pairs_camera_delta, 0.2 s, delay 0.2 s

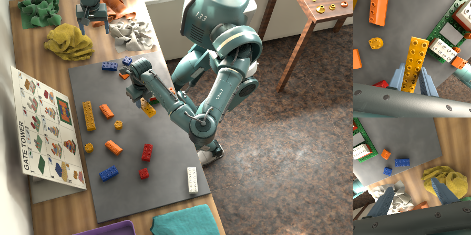R -321 -342 1530, -5 51 86, -99 8 -10, 82. L -130 -60 1497, -4 51 86, 77 -53 35, 31. Base. Camera 1373, 5 -51 -86

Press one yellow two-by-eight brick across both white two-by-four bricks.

R: position x=-1 y=-1 z=+0 rotation rx=+0.2 ry=-0.1 rz=+0.5 | L: position x=-2 y=-83 z=+57 rotation rx=-0.7 ry=+9.3 rz=+15.8 grip=-30 | base forward=+0 left=+0 turn_left=+0.0
